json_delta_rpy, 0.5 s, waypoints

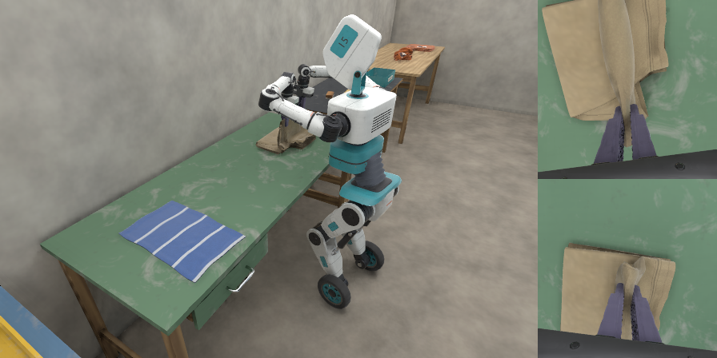R 517 -134 967, 7 1 -100, -98 -21 -7, 11. L 478 48 966, 7 1 -100, -98 -20 -7, 10. Base. Camera -691 1365 1681, 60 -60 -52, -72 -70 -2

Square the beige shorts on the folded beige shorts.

{"right": {"position": {"x": 76.5, "y": 15.5, "z": -69.9}, "rotation": {"roll": -0.8, "pitch": 4.5, "yaw": -0.2}, "grip": 0.06}, "left": {"position": {"x": 75.3, "y": 15.7, "z": -70.0}, "rotation": {"roll": -1.2, "pitch": 4.7, "yaw": 0.2}, "grip": 0.05}}
